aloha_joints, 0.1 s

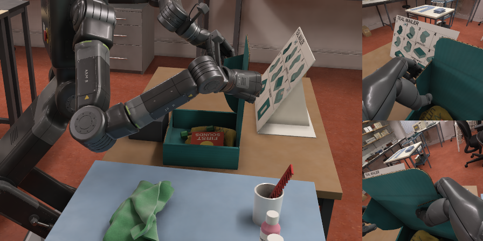R joints -17 46 46 113 91 -63 37, 394 -431 1008, 38 78 -49, 90 -44 0, 5, tips 14 34 124, 19 53 125, 4 54 124, -12 53 121, -28 53 109. L joints 95 -21 -93 85 42 -95 146, 411 -270 1007, 30 -49 -82, -87 -49 -3, 43, tips 15 -21 124, 21 -82 123, 4 -74 125, -12 -73 121, -27 -75 109. Torso joints 283. Base. Camera -211 -1507 1468, 33 84 -43, 94 -35 3
[1.657, -0.374, -1.615, 1.483, 0.740, -1.653, 2.556, 0.44, 0.015, -0.021, 0.124, 0.021, -0.082, 0.123, 0.004, -0.074, 0.125, -0.012, -0.073, 0.121, -0.027, -0.075, 0.109, -0.295, 0.805, 0.811, 1.976, 1.592, -1.095, 0.646, 0.05, 0.014, 0.034, 0.124, 0.019, 0.053, 0.125, 0.004, 0.054, 0.124, -0.012, 0.053, 0.121, -0.028, 0.053, 0.109, 0.283, 0.000, 0.000, 0.000]

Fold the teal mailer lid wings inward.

[1.630, -0.371, -1.606, 1.502, 0.689, -1.651, 2.506, 0.26, 0.015, -0.021, 0.124, 0.021, -0.072, 0.125, 0.004, -0.073, 0.125, -0.012, -0.073, 0.121, -0.027, -0.075, 0.109, -0.295, 0.807, 0.810, 1.976, 1.594, -1.096, 0.647, 0.00, 0.015, 0.055, 0.116, 0.019, 0.039, 0.119, 0.005, 0.050, 0.122, -0.012, 0.051, 0.120, -0.028, 0.052, 0.109, 0.283, 0.000, 0.000, 0.000]
